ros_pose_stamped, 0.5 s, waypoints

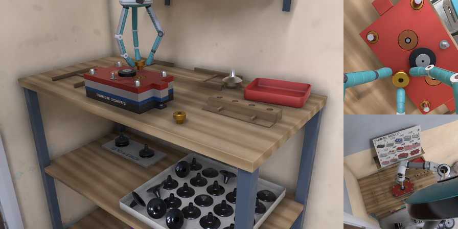R 541 20 93, 0 0 -100, -52 85 0, 35, tips 0 -24 199, 21 12 199, -20 12 199. Base. Camera 12 -693 311, 62 68 -39, 74 -68 -2
pose: {position: {x: 0.5413, y: 0.0200, z: 0.0928}, orientation: {x: -0.270, y: 0.963, z: 0.001, w: 0.001}}
gripper: {position: 0.0345}
thumb: {thumb_x: 0.0000, thumb_y: -0.0237, thumb_z: 0.1992}
index: {index_x: 0.0206, index_y: 0.0117, index_z: 0.1994}
middle: {middle_x: -0.0204, middle_y: 0.0117, middle_z: 0.1994}
base: {forward: 0.0000, left: 0.0000, turn_left: 0.000}

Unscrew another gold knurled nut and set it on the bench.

pose: {position: {x: 0.5412, y: 0.0199, z: 0.0927}, orientation: {x: -0.270, y: 0.963, z: 0.001, w: 0.001}}
gripper: {position: 0.0084}
thumb: {thumb_x: 0.0000, thumb_y: -0.0058, thumb_z: 0.1956}
index: {index_x: 0.0021, index_y: 0.0010, index_z: 0.1937}
middle: {middle_x: -0.0024, middle_y: 0.0014, middle_z: 0.1939}
base: {forward: -0.0001, left: 0.0001, turn_left: 0.000}
